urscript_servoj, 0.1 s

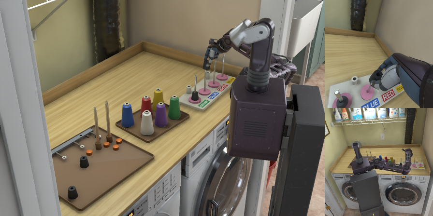R joints 118 125 -97 99 64 -66 50, 256 -637 174, 35 12 -93, 36 -93 2, 14, tips 12 19 104, 12 55 105, 6 37 54, -8 36 48, -18 34 44. Torso joints 828. Base. Camera 107 1213 1054, 16 -84 -52, -98 -19 0
servoj([2.0589, 2.1762, -1.7006, 1.7327, 1.1239, -1.1576, 0.8715])
rq_move(210)
set_thumb([0.012, 0.019, 0.104])
set_index([0.012, 0.055, 0.105])
set_middle([0.006, 0.037, 0.054])
set_ring([-0.008, 0.036, 0.048])
set_little([-0.018, 0.034, 0.044])
set_torso([0.828])
set_base([0.000, 0.000, 0.0000])

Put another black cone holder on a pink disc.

servoj([2.0632, 2.1881, -1.7453, 1.7301, 1.1110, -1.1163, 0.8769])
rq_move(255)
set_thumb([0.013, 0.026, 0.103])
set_index([0.014, 0.049, 0.104])
set_base([0.000, 0.000, 0.0002])
